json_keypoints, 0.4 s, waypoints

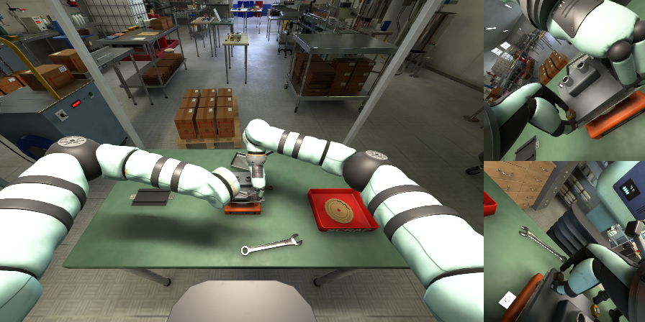R 418 -55 120, 0 0 -100, -100 3 0, 12, tips 13 22 104, 13 57 105, 5 37 62. L 419 51 120, 0 0 -100, -99 -14 0, 12, tips 13 -22 104, 12 -57 105, 5 -37 62. Base. Head 0 42. Camera 118 0 599, 69 0 -73, 0 -100 0
{"right": {"points": [418.1, -55.0, 240.1, 434.1, -55.8, 120.1, 401.7, -54.7, 120.1], "thumb": [12.8, 22.0, 104.4], "index": [12.8, 57.1, 105.2], "middle": [5.5, 36.9, 62.1]}, "left": {"points": [418.9, 51.0, 240.5, 402.8, 48.9, 120.5, 434.9, 53.5, 120.5], "thumb": [12.5, -21.7, 104.2], "index": [12.3, -56.9, 105.4], "middle": [5.4, -36.7, 62.1]}, "base": [0.0, 0.0, 0.000], "head": [0.001, 0.733]}

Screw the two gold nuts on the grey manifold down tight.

{"right": {"points": [418.4, -55.0, 239.5, 430.8, -55.8, 119.5, 405.4, -54.9, 119.5], "thumb": [12.8, 27.2, 104.4], "index": [12.8, 53.1, 105.2], "middle": [5.4, 36.8, 61.5]}, "left": {"points": [419.1, 51.1, 240.1, 406.6, 49.6, 120.1, 431.3, 53.1, 120.1], "thumb": [12.5, -25.8, 104.2], "index": [13.3, -50.9, 105.4], "middle": [5.3, -36.5, 61.9]}, "base": [0.1, 0.0, 0.000]}
